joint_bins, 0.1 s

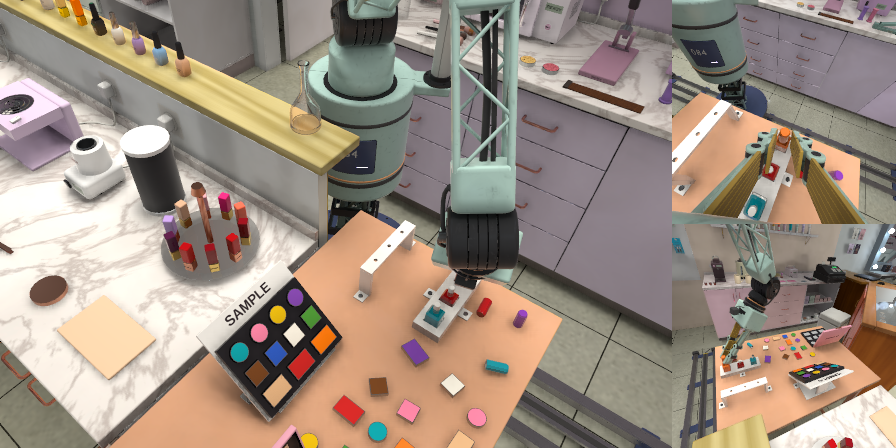R joints -17 45 104 20 64 -163, 574 279 99, -57 14 -81, 23 97 1, 27. Torso joints 149. Base. Camera 1231 105 854, -68 -9 -72, -15 99 1

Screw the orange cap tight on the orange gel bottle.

126 121 138 127 111 130 39 128 128 128 128
